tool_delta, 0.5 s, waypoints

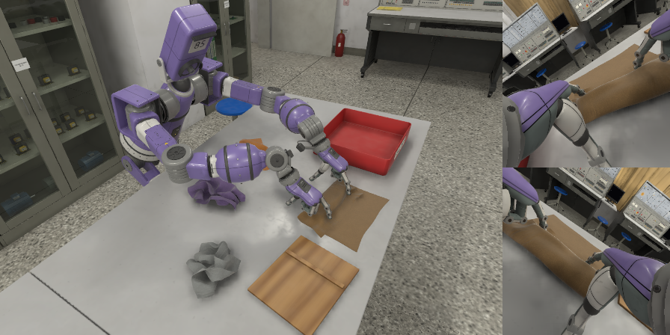R 158 729 750, 5 100 3, 85 -3 -53, 90, tips 21 -30 115, 29 110 121, 5 41 64, -10 38 59. L 260 729 886, -1 100 -6, -85 2 53, 90, tips 21 30 114, 29 -110 121, 6 -41 64, -10 -38 58. Base. Camera 1543, -2 59 81, 100 4 0

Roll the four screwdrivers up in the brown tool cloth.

R500474499501500500499t500500500i500499500m500500500r500500500 L500530500498500500499t500500500i500500500m500500500r500500500 B500500500
